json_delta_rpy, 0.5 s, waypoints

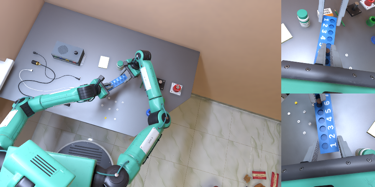R 655 -205 129, -40 41 -82, 72 70 0, 45. L 578 -134 152, 52 -52 -68, -71 -71 0, 11. Camera 166 -209 1413, 30 -9 -95, 15 -98 14

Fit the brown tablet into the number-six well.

{"right": {"position": {"x": -0.1, "y": 0.0, "z": 0.3}, "rotation": {"roll": 0.1, "pitch": 0.1, "yaw": 0.0}, "grip": 0.32}, "left": {"position": {"x": -2.7, "y": 0.6, "z": -11.4}, "grip": 0.07}}
